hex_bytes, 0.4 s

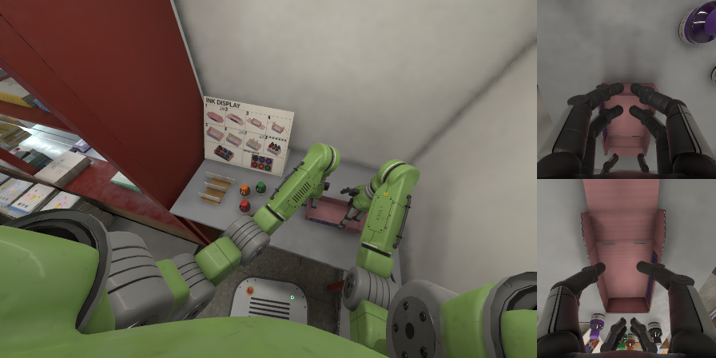R 303 645 297, -19 98 6, -28 1 -96, 42, tips 17 -36 150, 18 22 147, -18 76 146, -18 -76 146. L 164 643 337, 4 100 -1, 27 0 96, 8, tips 18 12 147, 18 -11 146, -18 -12 147, -18 12 147. Base. Camera 721, 0 82 57, 100 0 0

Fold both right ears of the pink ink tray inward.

B0D7E17AA7DEA347E5ABA8008008008008008008008008008008008005E781187A80D5EE7E7F0E800800800800800800800800800800800800800800800
